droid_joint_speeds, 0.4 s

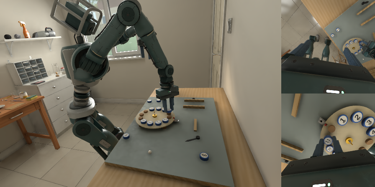R joints -40 147 -9 113 -47 27 100, 377 -387 75, 0 -2 -100, -100 -7 0, 29. L joints 109 0 -81 77 -74 102 -99, 410 -76 324, 0 0 -100, 0 -100 0, 110. Torso joints 385. Base. Camera 30 -1015 453, 29 89 -36, 93 -35 -13

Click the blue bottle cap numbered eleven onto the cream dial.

[-0.02, -0.01, 0.03, -0.03, 0.00, 0.01, 0.07, 1.00, 0.00, 0.00, 0.00, 0.00, 0.00, 0.00, 0.00, 0.00, 0.000, 0.000, 0.000, 0.000]
